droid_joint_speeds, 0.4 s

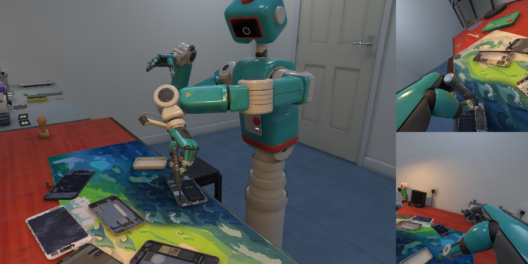R joints 54 38 5 140 57 -91 67, 355 -128 997, 45 66 -60, 88 -21 43, 63, tips 10 -8 81, 14 69 82, 3 70 83, -8 70 80, -19 69 68. L joints 103 22 -97 55 55 -107 141, 487 221 836, 31 15 -94, 29 -96 -6, 5, tips 10 -19 82, 11 -39 83, 4 -30 43, -6 -28 37, -14 -27 35. Torso joints 206. Camera 745 728 1108, -49 -81 -31, -85 52 -1

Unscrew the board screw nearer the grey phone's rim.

[-0.04, -0.01, 0.01, 0.01, -0.01, 0.02, -0.01, 0.00, 0.000, 0.000, 0.000, 0.000, 0.000, 0.000, 0.000, 0.000, 0.000, 0.000, 0.000, 0.000, 0.000, 0.000, 0.000, 0.11, 0.73, -0.10, 1.14, -0.16, 0.66, -0.62, 1.00, 0.000, 0.000, 0.000, 0.000, 0.000, 0.000, 0.000, 0.000, 0.000, 0.000, 0.000, 0.000, 0.000, 0.000, 0.000, 0.005]
